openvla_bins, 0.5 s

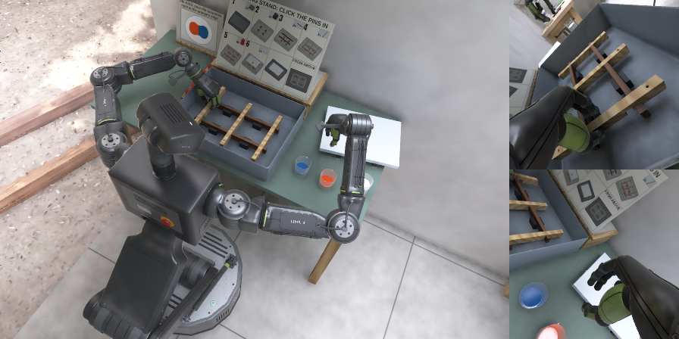R 265 -107 1308, -6 55 83, -5 -84 55, 29, tips 15 25 124, 23 69 125, 6 68 125, -10 40 66, -21 39 59. L -179 -262 1541, 2 53 84, -87 -40 27, 11, tips 15 -32 124, 24 -58 125, 7 -58 126, -10 -43 56, -22 -42 51. Base. Camera 2002, 6 -55 -84

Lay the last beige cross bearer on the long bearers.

128 128 128 128 128 128 76 128 128 128 128 128 128 128 128 128 128 128 128 128 128 128 127 128 124 130 128 130 0 128 128 128 128 128 128 128 128 128 128 128 128 128 128 128 128 128 128
